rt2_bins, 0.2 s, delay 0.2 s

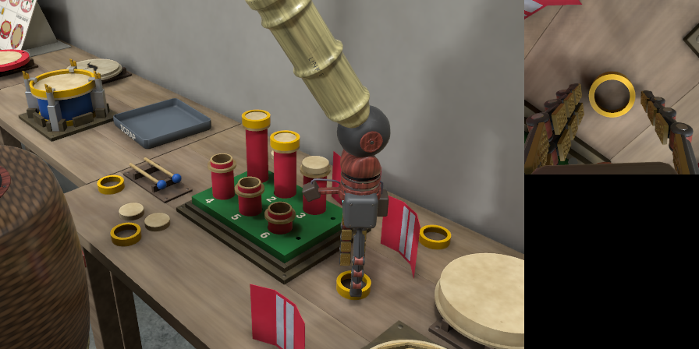R 609 -257 40, 0 0 -100, -60 -80 0, 75. Base. Camera 12 -890 732, 47 73 -50, 83 -55 -2

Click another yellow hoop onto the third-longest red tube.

0 128 128 126 128 127 128 155 128 128 128
